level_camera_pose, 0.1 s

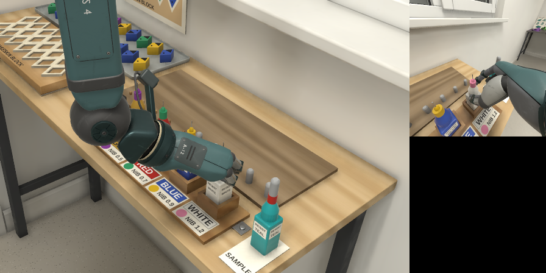R 53 519 636, 27 76 58, 91 0 -42, 8, tips 14 30 123, 23 63 126, 6 44 71. Camera 606, 3 58 81, 100 -6 0
R513630409527576558591500458008t500500500i500500500m500500500

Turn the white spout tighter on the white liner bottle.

R514630409539564567586500450000t504525491i497473488m500500498
